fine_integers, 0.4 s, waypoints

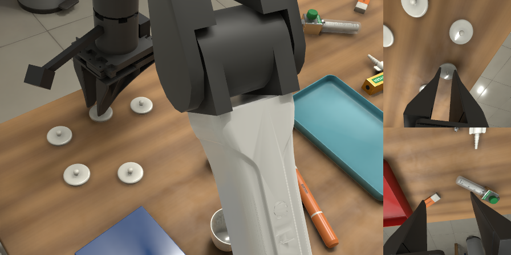R 397 -295 116, -4 -6 -100, 1 100 -6, 75. L 487 253 30, -3 3 -100, 99 17 -2, 21. Camera 100 438 494, 45 -45 -77, -62 -78 10
39745,-29546,11604,-125,-31052,865,7500,48731,25323,2952,-19987,-23652,-96,2112

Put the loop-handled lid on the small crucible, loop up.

39747,-29541,11604,-123,-31053,865,7500,49266,24394,2752,-20309,-23573,-309,2112
